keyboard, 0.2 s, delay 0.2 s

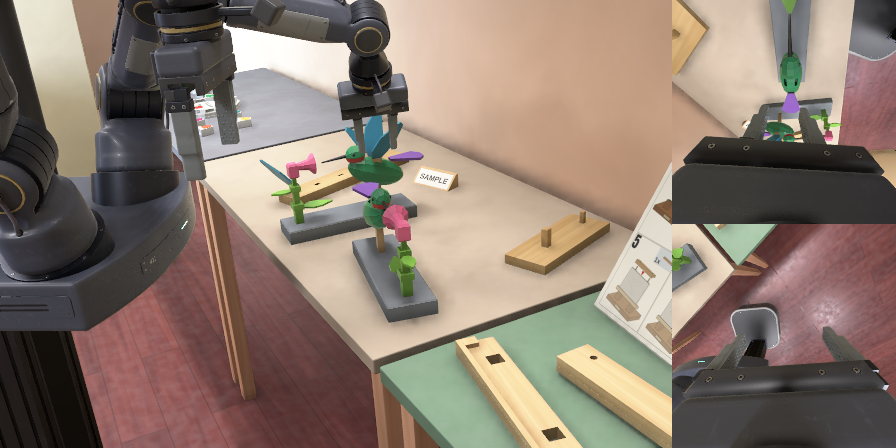R -159 233 791, 0 100 0, -17 0 -99, 110. L 32 387 1259, 2 93 36, -100 3 -4, 44. Base. Camera 633, -4 39 92, 99 10 0

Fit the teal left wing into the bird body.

L> a7 r1 w48 k3 e5 l2
